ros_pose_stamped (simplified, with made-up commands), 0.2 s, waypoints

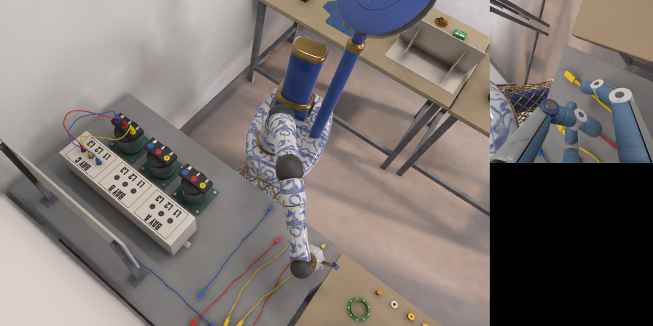R 428 347 65, -59 24 -77, 71 -31 -64, 33, tips 0 29 102, 20 11 147, -20 11 146. Base. Camera 963 143 1488, -47 -13 -87, -42 91 8
pose: {position: {x: 0.4281, y: 0.3465, z: 0.0645}, orientation: {x: -0.785, y: -0.517, z: 0.191, w: 0.281}}
gripper: {position: 0.0334}
thumb: {thumb_x: 0.0000, thumb_y: 0.0288, thumb_z: 0.1024}
index: {index_x: 0.0199, index_y: 0.0114, index_z: 0.1467}
middle: {middle_x: -0.0195, middle_y: 0.0111, middle_z: 0.1461}
base: {forward: 0.0000, left: 0.0000, turn_left: 0.000}

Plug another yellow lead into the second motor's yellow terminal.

pose: {position: {x: 0.4237, y: 0.3489, z: 0.0482}, orientation: {x: -0.786, y: -0.516, z: 0.188, w: 0.283}}
gripper: {position: 0.0333}
thumb: {thumb_x: 0.0000, thumb_y: 0.0287, thumb_z: 0.1024}
index: {index_x: 0.0194, index_y: 0.0115, index_z: 0.1464}
middle: {middle_x: -0.0195, middle_y: 0.0111, middle_z: 0.1462}
base: {forward: 0.0000, left: 0.0002, turn_left: 0.000}
